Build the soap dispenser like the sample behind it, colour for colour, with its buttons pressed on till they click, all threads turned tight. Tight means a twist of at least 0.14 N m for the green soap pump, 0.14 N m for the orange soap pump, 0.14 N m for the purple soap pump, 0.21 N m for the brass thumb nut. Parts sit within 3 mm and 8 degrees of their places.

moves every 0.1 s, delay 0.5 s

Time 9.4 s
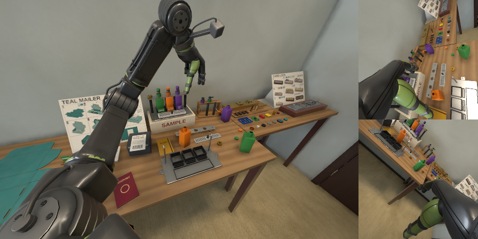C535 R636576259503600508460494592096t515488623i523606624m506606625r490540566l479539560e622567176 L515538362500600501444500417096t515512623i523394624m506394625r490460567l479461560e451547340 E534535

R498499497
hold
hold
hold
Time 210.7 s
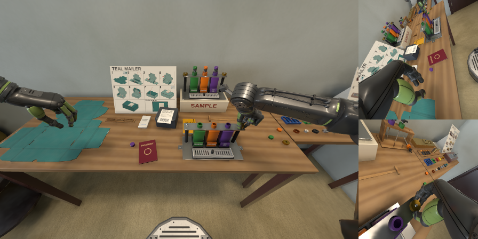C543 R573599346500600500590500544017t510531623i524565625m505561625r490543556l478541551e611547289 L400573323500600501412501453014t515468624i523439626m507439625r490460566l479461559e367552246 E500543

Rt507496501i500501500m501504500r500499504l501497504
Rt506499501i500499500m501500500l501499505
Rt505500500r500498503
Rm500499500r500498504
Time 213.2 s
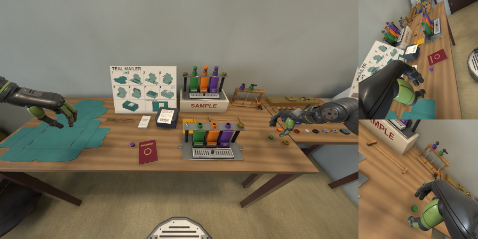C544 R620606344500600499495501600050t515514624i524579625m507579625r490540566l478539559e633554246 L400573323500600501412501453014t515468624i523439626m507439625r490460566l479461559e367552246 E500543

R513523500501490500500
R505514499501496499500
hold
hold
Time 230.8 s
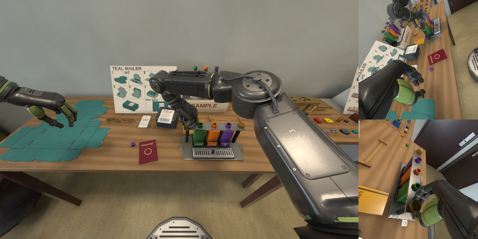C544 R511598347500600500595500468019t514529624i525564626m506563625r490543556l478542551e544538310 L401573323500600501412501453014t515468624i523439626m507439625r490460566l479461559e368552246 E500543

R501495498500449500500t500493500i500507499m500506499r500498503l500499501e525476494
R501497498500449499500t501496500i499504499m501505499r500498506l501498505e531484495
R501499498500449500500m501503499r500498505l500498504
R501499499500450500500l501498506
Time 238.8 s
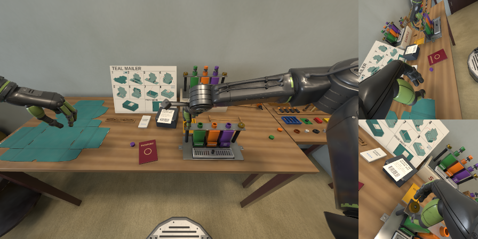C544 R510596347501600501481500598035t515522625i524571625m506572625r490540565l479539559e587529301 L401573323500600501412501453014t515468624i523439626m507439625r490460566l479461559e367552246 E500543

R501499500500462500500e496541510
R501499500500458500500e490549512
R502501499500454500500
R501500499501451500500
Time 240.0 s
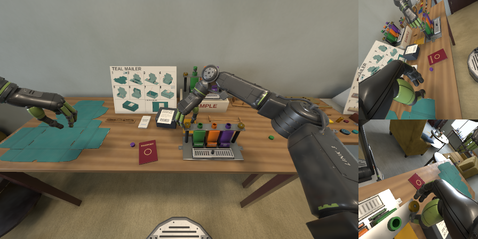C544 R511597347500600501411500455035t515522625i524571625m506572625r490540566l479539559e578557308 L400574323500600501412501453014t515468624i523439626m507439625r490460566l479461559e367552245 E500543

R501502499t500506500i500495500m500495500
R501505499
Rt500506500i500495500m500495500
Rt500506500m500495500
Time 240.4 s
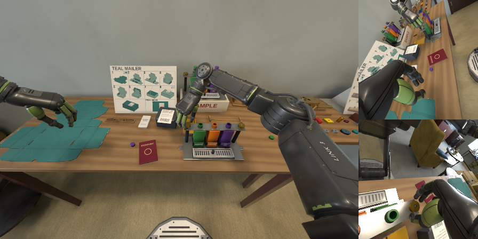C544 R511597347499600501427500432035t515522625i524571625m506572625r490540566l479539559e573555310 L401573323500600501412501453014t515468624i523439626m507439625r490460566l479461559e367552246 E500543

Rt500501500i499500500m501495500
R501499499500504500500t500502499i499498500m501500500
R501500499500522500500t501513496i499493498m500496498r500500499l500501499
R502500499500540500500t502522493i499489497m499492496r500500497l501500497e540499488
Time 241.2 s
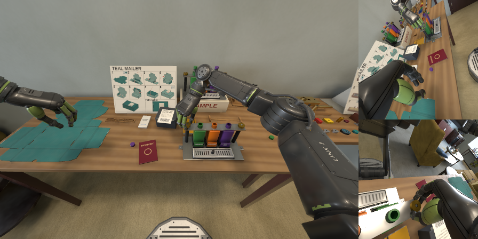C544 R511598347500600501425501434024t515527625i524567626m507565626r490540566l479539559e574556310 L401574323500600501412501453014t515468624i523439626m507439625r490460566l479461559e367552246 E500543

R500499498500539500500r500500497l500500498e513474490
R499499498500538500500t507527489i497486495l500500498
R499498498500537500500r500501497
R499499498501537500500e492476500
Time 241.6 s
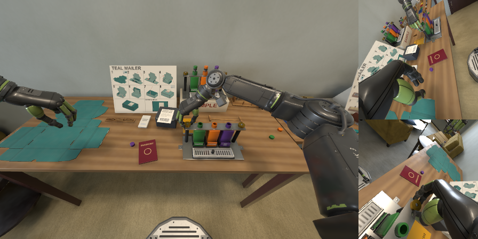C544 R511598347501600501400501495019t513530624i524566625m506564625r490540563l479539556e591554303 L401573323500600501411501453014t515468624i523439626m507439625r490460566l479461559e367552246 E500543

R499499498501538500500t508527490l500501499
R499499498500539500500
R498499499500544500500r499501499
R498499499500549499500e462489515
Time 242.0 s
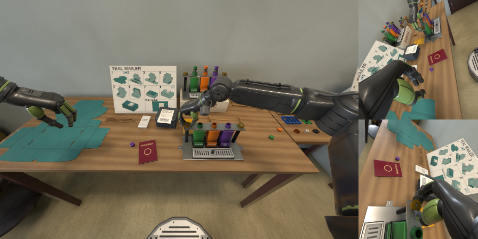C544 R511599347501600500415501553019t512530624i525565625m507564625r490540559l479540553e598544299 L400573323500600501412501453014t515468624i523439626m507439625r490460566l479461559e367552246 E500543

R498499499501551499500t509528489r500501499l500501499
R498499500501551499500e452494515
R498498500500551499500
R498498501500551499500
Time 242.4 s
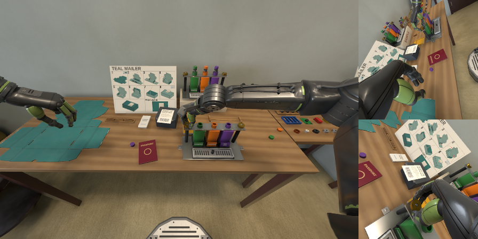C544 R511599347500600500457500590019t513530624i524565625m507564625r490541557l479541552e593536300 L400573323500600501412501453014t515468624i523439626m507439625r490460566l479461559e367552246 E500543

R498498501501551500500e455506508
R499498501501551500500e456501504
R499498502500551499500e457497500
R499497502500551499500
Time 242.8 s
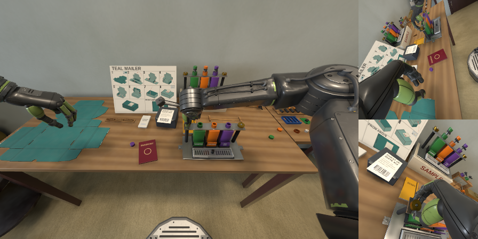C544 R511599347499600500530500595019t513530624i524565625m507563624r490542556l478542551e577533306 L400573323500600501412501453014t515468624i523439626m507439625r490460566l479461559e367552246 E500543

R500497502500551500500
R500498502500546500500e473510499
R501497502500527500500t510527489i497485495m499488495r499501499
R501497502501509500500
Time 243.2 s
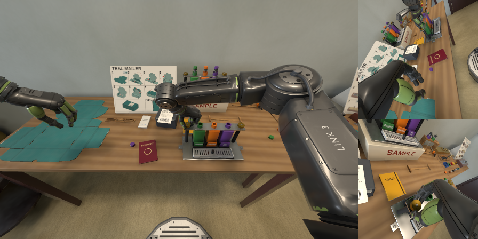C543 R510599347499600500583501556019t513530624i524565625m507563624r490542556l478542551e559535310 L401573323500600501412501453014t515468624i523439626m507439625r490460566l479461559e367552246 E500543

hold
hold
Rt505519494i499488497m500492497
R502496502500497500500t501506498i500497499m500498499
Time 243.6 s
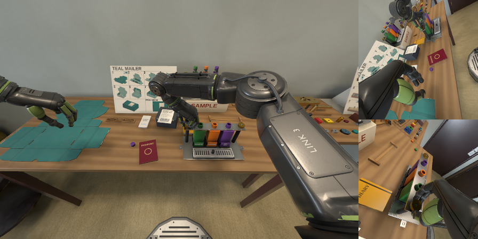C544 R510599347500600500597500476019t513531624i524566625m507564625r490542556l478542551e546538310 L401573323500600501412501453014t515468624i523439626m507439625r490460566l479461559e368552246 E500543

R502493501500479500500t500499500i500501500m500501500e509495500
R502490501500460500500t500497500i500503500m500503500e517483498
R501491501500451500500t500494500i500505500m500505500r500500501e522473494
R501495499500448499500t500492500i500506500m501506500r500499502l500499501e525476494
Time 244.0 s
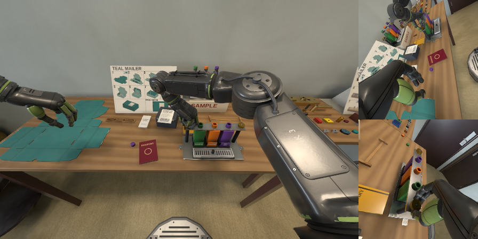C543 R510599347500600500595500468019t515531624i523567625m506564625r490543556l478542551e545538310 L401573323500600501412501453014t515468624i523439626m507439625r490460566l479461559e368552247 E500543

R501498498500449499500t500495500i500502500m501504500r500498506l501498505e530484495
R501498498500450500500i500499500r500499504l500498504
R501499498500450500500r500499506l500500504
R501499499500450500500r500499505l500499504
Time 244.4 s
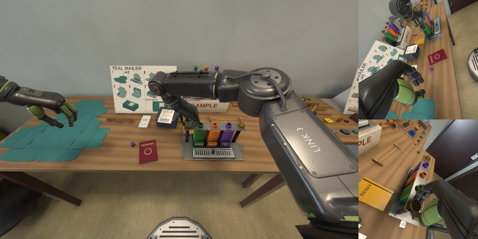C544 R511597347499600500600501498025t515528624i524569625m506567625r490543556l478542551e549535309 L401573323500600501412501453014t515468624i523439626m507439625r490460566l479461559e368552246 E500543

R501499499500450500500l501499504
R501499499500449501500
R502499498500449501500r500500501e543510487
R502499499500451500500
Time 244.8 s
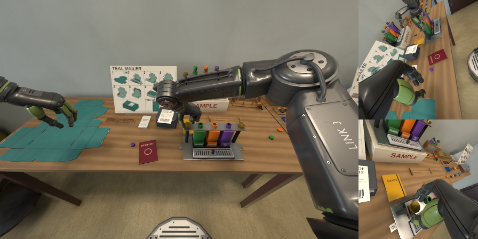C544 R511596347500600500572500569035t515522624i524573625m507572625r490541560l478540555e563527307 L401574323500600501412501453014t515468624i523439626m507439625r490460566l479461559e368552246 E500543

R501499500500456500500
R501499500500460501500e521511492
R501499500500463501500
R501499500500464500500
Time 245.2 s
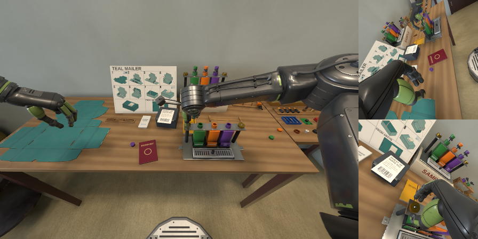C544 R510596347500600500504500600035t515521624i524572625m507572625r490540565l479539559e582529303 L401574323500600501412501453014t515468624i523439626m507439625r490460566l479461559e367552246 E500543

R501499500500464500500e504525504
R501499500501462500500e500541508
R502499499501458500500e491549512
R503500499500455500500
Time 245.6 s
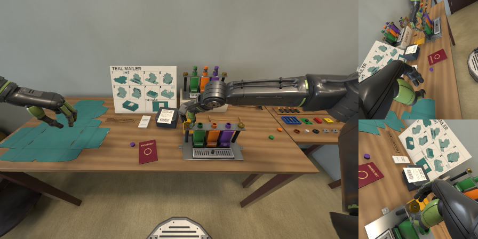C544 R510596347500600500440500580035t515521624i524572625m507572625r490540566l479539559e595533298 L401573323500600501412501453014t515468624i523439626m507439625r490460566l479461559e367552246 E500543

R502500499500452500500
R500500499501450500500
R500500499501449500500
R500501499500456500500e455495515
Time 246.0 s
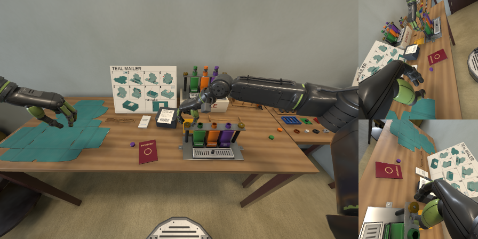C544 R510596347500600501407500537035t515521624i524572625m507572625r490540566l479539559e597545300 L401573323500600501412501453014t515468624i523439626m507439625r490460566l479461559e367552246 E500543

R501500499500475499500
R502499499501492499500
hold
hold
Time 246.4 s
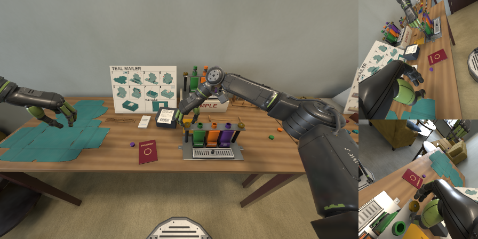C544 R511597347500600501406500467035t515521624i524572625m507572625r490540566l479539559e585556306 L400573323500600501412501453014t515468624i523439626m507439625r490460566l479461559e367552246 E500543

hold
R500502500t500502500i500497500m500498500
R500505499t500504500i500495500m500495500
R501504499i500495500
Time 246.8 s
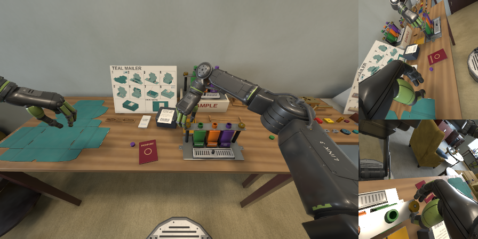C544 R511597347500600500427500432035t515521624i524572625m507572625r490540566l479539559e574555310 L401573323500600501412501453014t515468624i523439626m507439625r490460566l479461559e368552246 E500543

Rt500504500i500495500m500495500
Rt500503500i500499500m500495500
R501499499500503500500t500503500m500495500
R502499499500521500500t500503501m500501500
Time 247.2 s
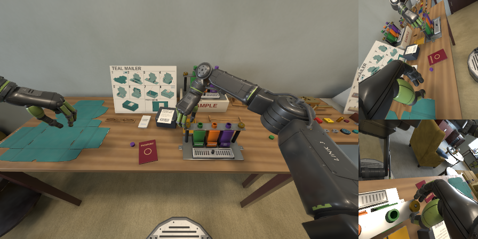C544 R511597347500600501427500432035t515522624i524571625m507572625r490540566l479539559e573555310 L401573323500600501412501453014t515468624i523439626m507439625r490460566l479461559e367552246 E500543

R502500499500540500500t501508498i499493498m499496498r500500499e540499488
R502499498500549501500t502519494i499488497m499491496r500500497l500500498
R501499498500550501500t504526490i498485495m499486494l501500497
R501498498500547501500r500500497e530486485
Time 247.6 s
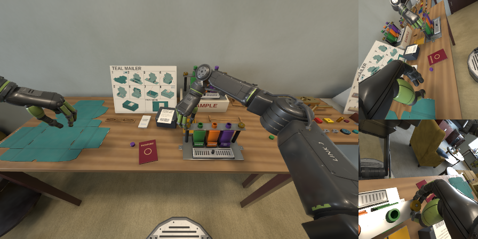C544 R511598347500600501427501432025t515526624i524567626m507566626r490540566l479539559e573555310 L401573323500600501412501453014t515468624i523439626m507439625r490460566l479461559e367552246 E500543

R500498498500543501500t505526490i497484495m500487494r500500497l501501497e523475486
R500498498500540501500m500487495
R500498498500538500500t506526490r500500497l500501498
R500498498501537500500r500501497l500500498e498475497
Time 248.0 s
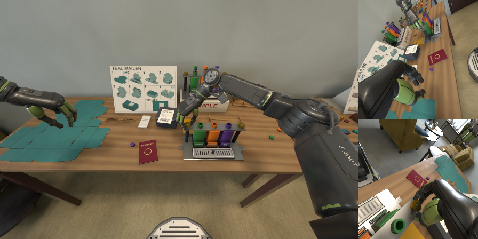C544 R511599347501600501403501475021t514529624i524566625m506564625r490540565l479539559e587555305 L401573323500600501411501453014t515468624i523439626m507439625r490460566l479461559e367552246 E500543

R499498498501537500500
R499498498500538500500r500501498l500501498e486481504
R499499498500540500500
R499499498500545500500
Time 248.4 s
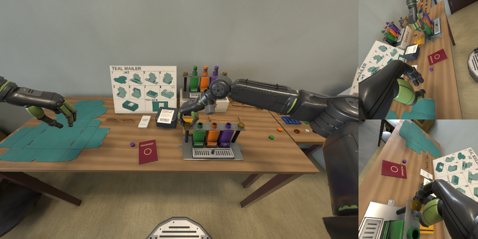C544 R511599347500600500408500540019t513529624i524565625m507563625r490540561l479540555e597547299 L400573323500600501412501453014t515468624i523439626m507439625r490460566l479461559e367552246 E500543

R499499498501549500500r500501498l500501499e464489514
R498499499501551500500
R498498499500551500500
R498498499500551500500e451499513
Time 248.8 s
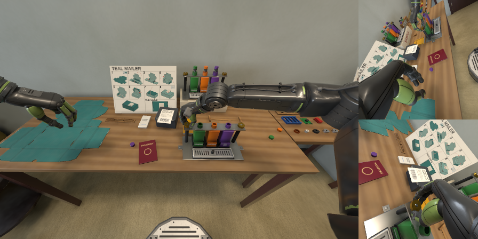C544 R511599347501600500443500582019t513529624i524564625m506563625r490541558l479540553e595538299 L400573323500600501412501453014t515468624i523439626m507439625r490460566l479461559e367552246 E500543

R498498500500551499500
R498498500501551499500t508527490m499488495r500501500
R499498500501551500500e457501504
R499498500500551500500e456492499
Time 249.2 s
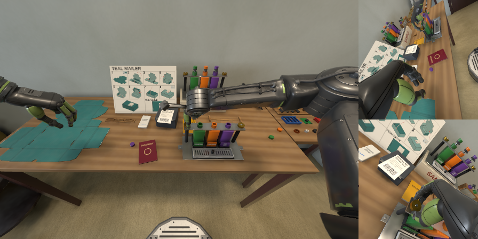C544 R511599347500600500501500600019t513529624i524564625m506563625r490542557l478541551e581534305 L400573323500600501412501453014t515468624i523439626m507439625r490460566l479461559e367552246 E500543

R499497501500551500500
R499497502501551500500
R500498501501546500500e475513500
R500497501501528500500
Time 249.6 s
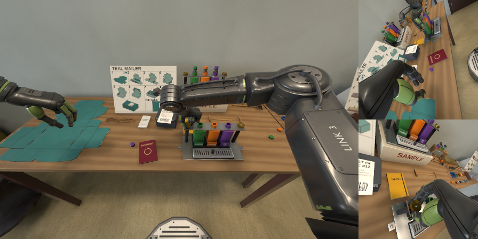C544 R511599347500600500570500571019t512529624i523564625m506563625r490542556l478542551e563535310 L400573323500600501412501453014t515468624i523439626m507439625r490460566l479461559e367552246 E500543

hold
R500497501501502501500
hold
hold
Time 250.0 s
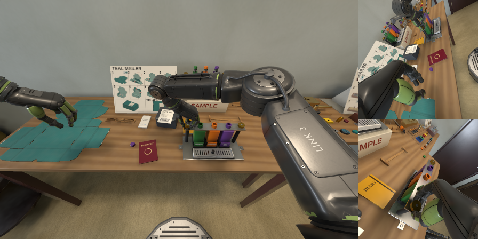C543 R511599347500600500600500493019t513529624i523565625m506563625r490543556l478542551e548537310 L401573323500600501412501453014t515468624i523439626m507439625r490460566l479461559e368552246 E500543

R501497501500500500500t505519494i499489497m500491497
R501496501500496500500t501506499i500497499m500497499
R501493501500479500500t500499500i500501500m500501500e509495500
R501490501501459501500t500497500i499503500m500503500e518481498
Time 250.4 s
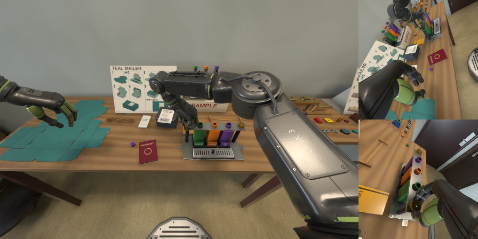C544 R510599347500600500595500468019t514530624i523565626m506563625r490543556l478542551e544538310 L401573323500600501411501453014t515468624i523439626m507439625r490460566l479461559e368552246 E500543

R501492500501450501500t500495500i499505500m500505500e522473495
R501496499500448500500t501493500i500506499m500506499r500498503l500500503e526476494
R501498499500448499500t501495501i500503500m501505499r500498506l500499504
R501498499500449500500r500498505l501498506
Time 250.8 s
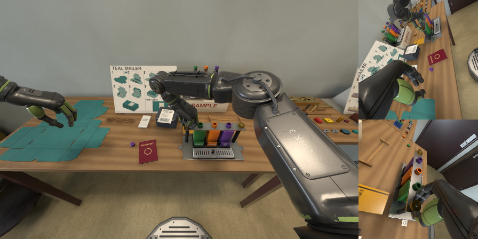C544 R511598347500600500597500474021t514529624i524566626m506564626r490543556l478542551e545538310 L401573323500600501412501453014t515468624i523439626m507439625r490460566l479461559e368552246 E500543

R501499498500449500500i500499500m501500500l500499503
R501499498500449500500r500500502
R501499499500449500500r500500502l500500502
R502499499500449500500r500500502
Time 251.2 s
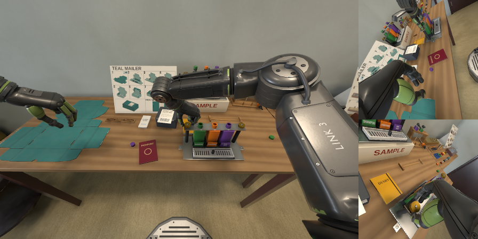C544 R510596347500600500588500547034t514523624i523572625m506571626r490541558l478542553e555530308 L401573323500600501412501453014t515468624i523439626m507439625r490460566l479461559e368552246 E500543

R502499499500449501500r500500502e543509486
R501499499500450501500r500500502
R501498499500455500500l501499501
R502499500500461500500
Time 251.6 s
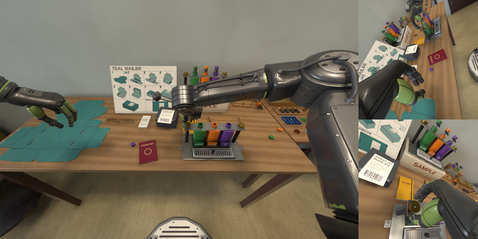C544 R510596347500600500539500592036t515521625i523572625m507572625r490540562l478540557e572527305 L401573323500600501412501453014t515468624i523439626m507439625r490460566l479461559e367552246 E500543

R502499501500464501500
R501499500500464501500
R501499500500464500500e502525505
R501499500500463500500e497539509
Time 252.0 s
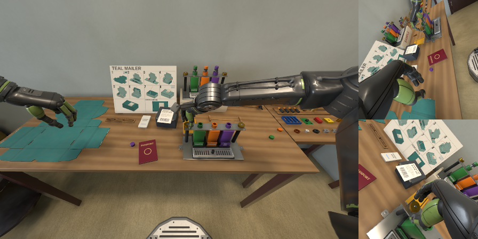C544 R510596347501600501456500590035t515521625i523572625m507572625r490540565l478540559e591531300 L401573323500600501412501453014t515468624i523439626m507439625r490460566l479461559e367552246 E500543

R501499500500458500500e489546512
R502500499501454500500
R501500499501451500500
R501500499501449500500
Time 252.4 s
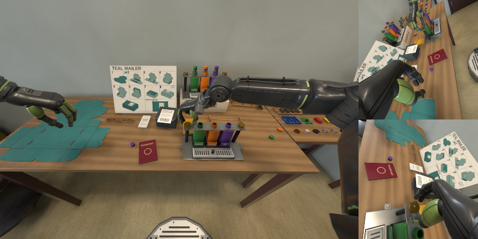C544 R510596347500600501415500553035t515521625i523572625m507572625r490540566l479539559e597538298 L401573323500600501412501453014t515468624i523439626m507439625r490460566l479461559e367552246 E500543

R501501499501448500500
R501501499500453500500e452494515
R501500499500472499500
R501499499501491499500
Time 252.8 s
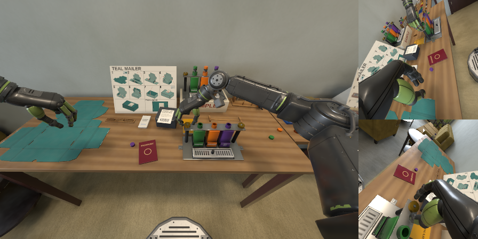C544 R511597347500600501400500492035t515521625i523572625m507572625r490540566l479539559e592554303 L400573323500600501412501453014t515468624i523439626m507439625r490460566l479461559e367552246 E500543

hold
hold
hold
Rt500503499i500499500m500499500
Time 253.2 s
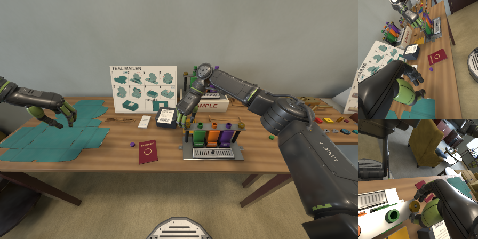C544 R511597347499600500426499433035t515521625i523572625m507572625r490540566l479539559e574556310 L401573323500600501412501453014t515468624i523439626m507439625r490460566l479461559e367552246 E500543

R501502499t500507499i500495500m500495500
R501504499
R502503499t500504500i500495500m500495500
Rt500503500i500499500m500495500
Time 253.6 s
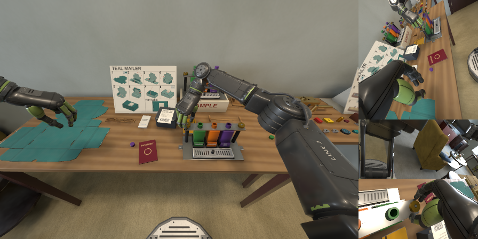C544 R511597347500600501432500427035t515521625i523572625m507572625r490540566l479539559e571555310 L401573323500600501411501453014t515468624i523439626m507439625r490460566l479461559e367552246 E500543

R501500499t500499500m500499500
R501500499500503500500t501509498i500494499m499495498r500500499l500500499
R501500499500521500500t502519494i499489497m499491496r500500497l500500497
R502499499500541500500e541500489
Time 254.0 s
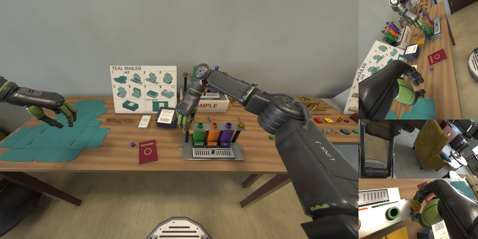C544 R511598347500600501432501427026t515527624i523568625m507568625r490540566l479539559e571555310 L401573323500600501412501453014t515468624i523439626m507439625r490460566l479461559e367552246 E500543

R502499498500550500500t503519494i498490497r500500497l501500497
R501499498500551501500t504521493i498488496m500492497r500500497e543493482
R501499498500548501500t505523492i498487496m500490496l501501498
R500499499500545501500t506524491i498486496r500500497l500500498e524477486
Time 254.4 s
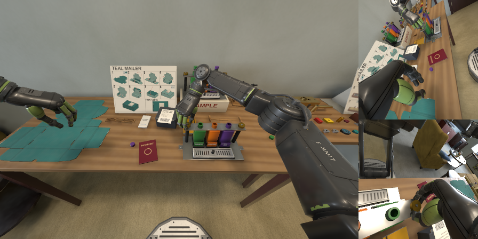C544 R511599347500600501427501431022t515528624i524566626m506564625r490540565l479539559e572556310 L401573323500600501412501453014t515468624i523439626m507439625r490460566l479461559e368552246 E500543

R500499499500541500500l500500498
R500499498501538500500t506525491r500501497l500500498
R500499498500537501500
R499499498500537501500e494476499
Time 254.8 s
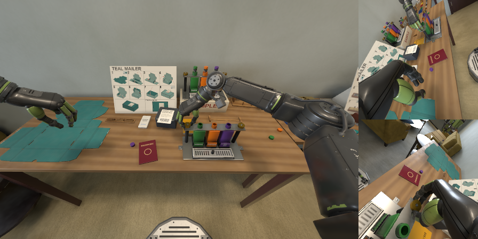C544 R511599347501600501401501488020t513530623i524566625m506564624r491540561l479539556e590555304 L401574323500600501412501453014t515468624i523439626m507439625r490460566l479461559e367552246 E500543

R499499498500537500500r499501499l500501499
R499499499500538499500
R499499499500543499500
R499499499500549500500i498487495r500501499l500501499e465489514
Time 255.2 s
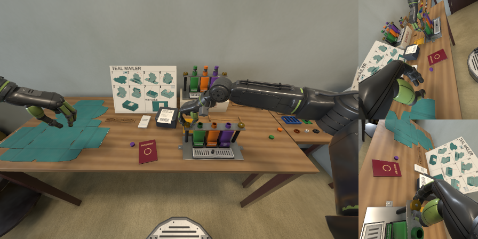C544 R511599347501600501417500555019t513530624i524565625m506563624r491540558l479540553e598544299 L400573323500600501412501453014t515468624i523439626m507439625r490460566l479461559e367552246 E500543

R499499499501552500500
R499499500501552499500e451494516
R499499500500552499500
R499499500500552500500t508525490r500501500e452502511
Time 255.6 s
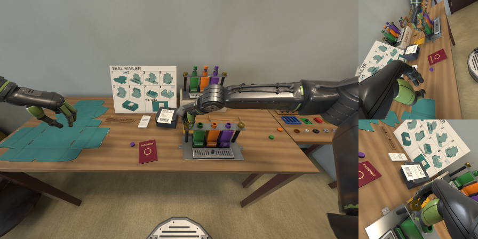C544 R511599347500600500460500591019t513530624i524565625m506563624r490541557l479541552e594537300 L400573323500600501412501453014t515468624i523439626m507439625r490460566l479461559e367552246 E500543

R499498501500552500500
R499498501500552500500e455503505
R499499501500552500500e455494500
R499498501500552500500
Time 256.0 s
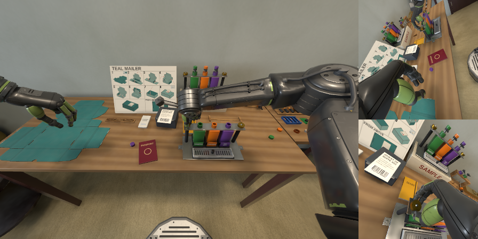C544 R511599347500600500534500594019t512530624i524565625m506563624r490542556l478541551e578533306 L400573323500600501412501453014t515468624i523439626m507439625r490460566l479461559e367552246 E500543

R500498501500552500500
R500498501500549500500t509525491i497486496e473516501
R500498501500530500500
R501497501500511500500
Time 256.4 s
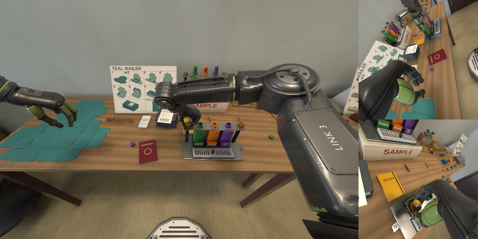C543 R511599347499600500590501543019t512530623i524565625m506563624r490543556l478541551e559534310 L401573323500600501411501453014t515468624i523439626m507439625r490460566l479461559e367552246 E500543

hold
R501498501
Rt506518494i499488496m500492497
R501497501t502506498i500496499m500497499
